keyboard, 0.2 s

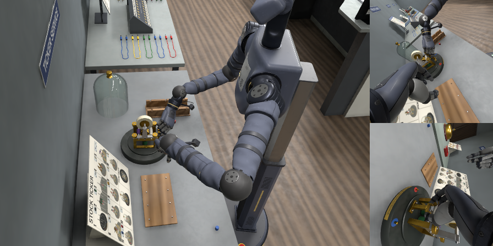R -34 1205 1156, -58 81 -8, 12 -2 -99, 13, tips 15 27 124, 15 65 125, 7 45 63, -10 42 56, -22 41 51. L 12 1069 887, 0 100 0, 16 0 -99, 15, tips 15 -25 124, 15 -68 126, 6 -43 74, -10 -40 66, -21 -39 60. Base. Camera 1311, 5 70 71, 100 -8 0

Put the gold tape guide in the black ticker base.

R> z4 thumb -1 -10 2 index -1 9 2 L> x1
